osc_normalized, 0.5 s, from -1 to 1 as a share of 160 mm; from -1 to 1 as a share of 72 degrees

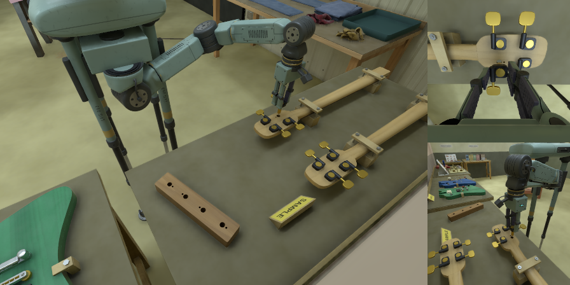R 487 484 146, 0 1 -100, 10 -100 -1, 35. Base. Camera 1001 -50 665, -62 30 -73, 45 89 -1

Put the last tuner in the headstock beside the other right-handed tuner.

[0.008, -0.001, -0.052, 0.006, -0.008, 0.000, 1.00, 0.000, 0.000, 0.000]
